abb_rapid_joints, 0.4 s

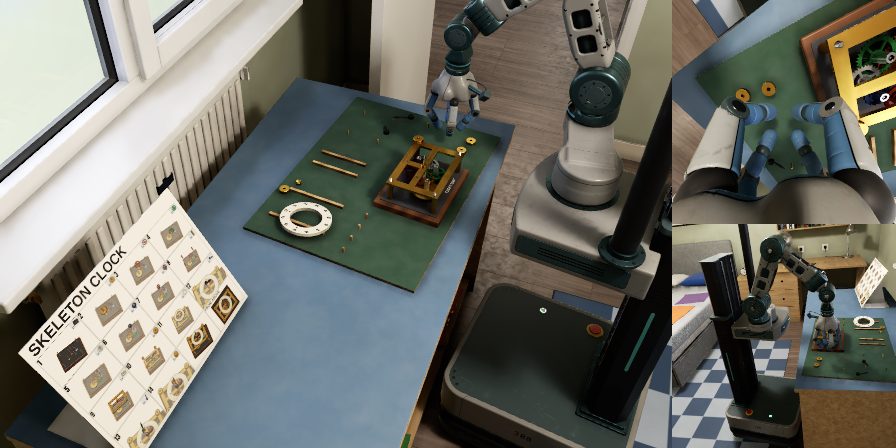R joints 75 -78 16 122 0 41 -20, 442 -145 101, 0 0 -100, 92 39 0, 35, tips 0 -27 158, 27 0 157, 0 27 157, -27 0 157. Torso joints 524. Base. Camera -13 1253 1139, 35 -62 -70, -87 -49 0
MoveAbsJ [75.2,-77.8,16.3,122.4,-0.2,40.5,-20.1], vmax, fine, tool0;
g_MoveTo 34.6;
Set_thumb [0.0,-26.6,157.7];
Set_index [26.9,0.0,157.4];
Set_middle [0.0,27.0,157.5];
Set_ring [-26.8,0.0,157.3];
Set_torso [524.3];
Set_base [0.0,0.0,0.0];

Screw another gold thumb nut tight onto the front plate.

MoveAbsJ [81.7,-79.5,19.4,122.3,0.2,37.6,-42.3], vmax, fine, tool0;
g_MoveTo 34.3;
Set_thumb [0.0,-26.6,157.8];
Set_index [26.8,0.0,157.8];
Set_middle [0.0,27.4,157.3];
Set_ring [-27.2,0.0,157.8];
